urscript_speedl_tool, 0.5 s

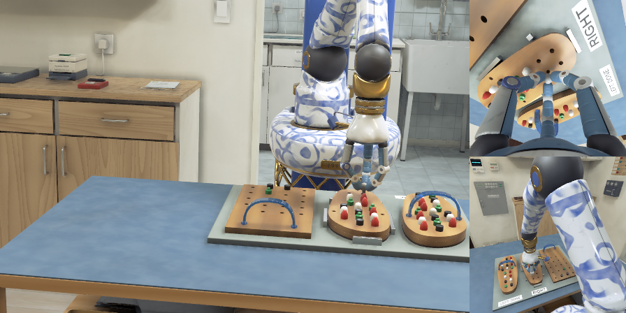R 282 402 1448, 0 100 -1, 97 0 25, 10, tips 0 -13 146, 12 7 146, -11 7 146. Base. Camera 1269, 1 24 97, 100 -3 0

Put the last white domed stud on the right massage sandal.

speedl(in_tool([0.002, -0.001, 0.027, 0.00, 0.00, 0.00]), a=5)
rq_move(255)
set_thumb([0.000, 0.000, 0.000])
set_index([0.000, 0.000, 0.000])
set_middle([0.000, 0.000, 0.000])
set_base([0.000, 0.000, 0.000])
